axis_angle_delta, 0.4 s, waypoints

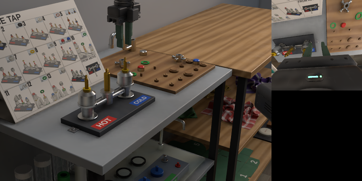R 318 528 164, 0 0 -100, 65 -76 0, 31. Base. Camera -925 768 546, 89 -20 -40, -21 -98 1

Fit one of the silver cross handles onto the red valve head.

position: 14.5 -2.2 -7.2; rotation: -0.03 0.02 -1.00 4.8; gripper: 3.5
base: 0.0 0.0 0.0
